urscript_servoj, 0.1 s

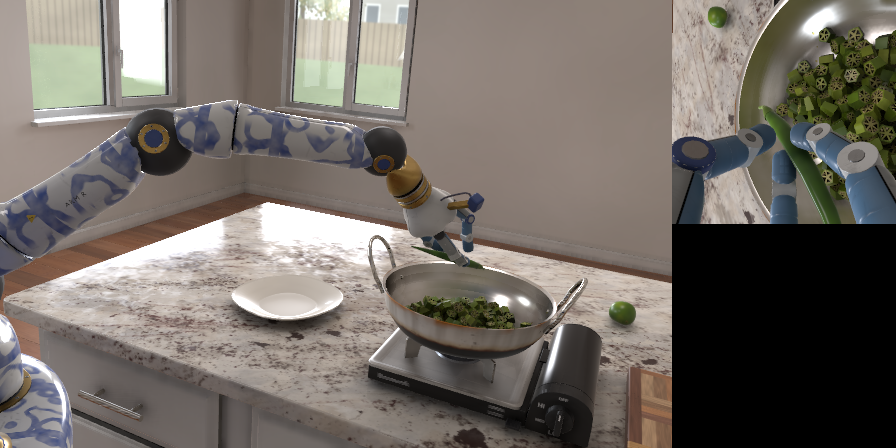R joints 88 47 -21 51 -142 -44 -32, 13 -763 211, 10 -70 -71, -9 70 -70, 13, tips 0 -15 147, 12 7 151, -12 7 151. Torso joints 542. Camera -829 -222 535, 90 -33 -28, -32 -94 7
servoj([1.5306, 0.8223, -0.3685, 0.8867, -2.4802, -0.7666, -0.5587])
rq_move(231)
set_thumb([0.000, -0.015, 0.147])
set_index([0.012, 0.007, 0.151])
set_middle([-0.012, 0.007, 0.151])
set_torso([0.542])

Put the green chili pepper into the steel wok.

servoj([1.5348, 0.8413, -0.3608, 0.9643, -2.4509, -0.6782, -0.6022])
rq_move(255)
set_index([0.005, 0.006, 0.148])
set_middle([-0.005, 0.005, 0.148])
